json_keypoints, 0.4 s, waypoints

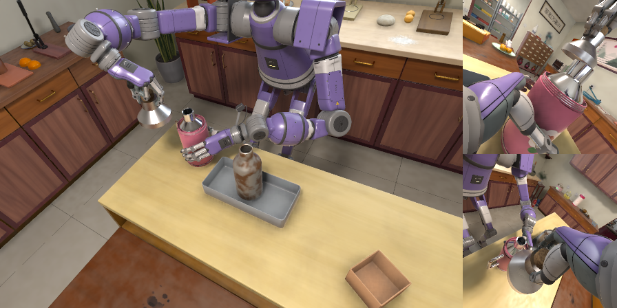R 569 -145 300, 0 -1 -100, -33 94 -1, 44, tips 15 17 125, 24 76 125, 6 75 125, -10 43 55. L 494 -75 96, 1 -94 -34, -100 2 -8, 96, tips 15 26 115, 21 -120 115, 4 -120 117, -13 -120 113. Base. Camera 1003 462 786, -54 -41 -73, -52 85 -10
{"right": {"points": [569.0, -144.1, 420.3, 579.5, -175.0, 300.6, 558.7, -115.0, 300.1], "thumb": [14.7, 17.0, 124.7], "index": [23.9, 75.7, 125.4], "middle": [6.0, 75.4, 125.0], "ring": [-10.0, 43.4, 55.4]}, "left": {"points": [493.3, 37.8, 137.1, 436.6, -73.9, 91.5, 552.3, -76.0, 100.4], "thumb": [15.3, 26.2, 115.0], "index": [21.3, -119.9, 115.2], "middle": [3.9, -120.2, 116.6], "ring": [-12.5, -120.5, 112.8]}, "base": [0.0, 0.0, 0.000]}

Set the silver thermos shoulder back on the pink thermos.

{"right": {"points": [486.8, -82.0, 420.1, 502.6, -100.6, 300.1, 470.6, -63.6, 300.1], "thumb": [16.4, 37.1, 120.6], "index": [23.1, 64.2, 123.5], "middle": [6.0, 65.7, 122.3], "ring": [-10.0, 43.0, 55.8]}, "left": {"points": [493.2, 37.9, 137.3, 436.6, -73.8, 91.6, 552.2, -75.8, 100.6], "thumb": [15.5, 26.4, 114.8], "index": [21.3, -119.9, 115.1], "middle": [3.9, -120.9, 116.2], "ring": [-12.4, -120.5, 112.6]}, "base": [-0.1, 0.0, 0.000]}
